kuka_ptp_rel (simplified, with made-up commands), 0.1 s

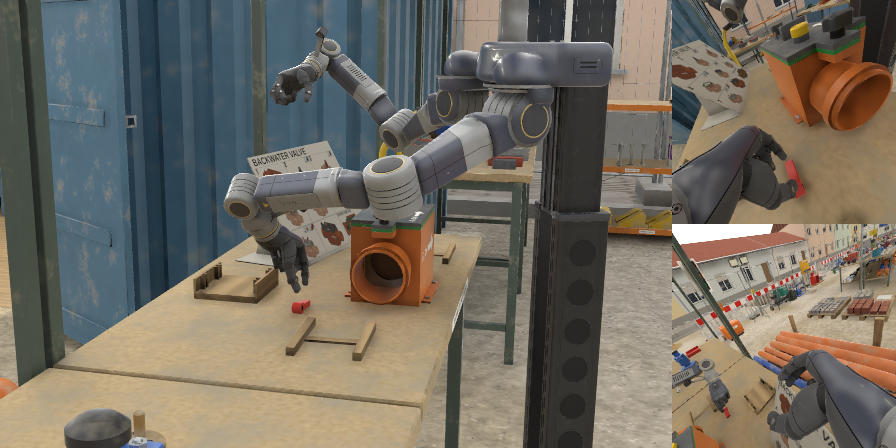R joints 68 75 -30 62 104 -104 13, 471 -410 401, -7 82 -57, 100 9 0, 44, tips 15 17 124, 23 76 126, 6 76 125, -10 40 66, -21 39 60. L joints 22 69 -83 47 108 -93 -84, 488 106 61, -24 10 -97, 40 92 0, 17, tips 15 -28 124, 15 -75 125, 6 -43 74, -10 -40 66, -22 -39 60. Torso joints 634. Base. Camera 572 1748 544, -9 -97 -21, -100 10 0

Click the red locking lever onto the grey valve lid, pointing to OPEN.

R: GRIP(43.2)
L: GRIP(12.2)
L: SET_index({index_x 0.0, index_y 1.3, index_z 0.0})
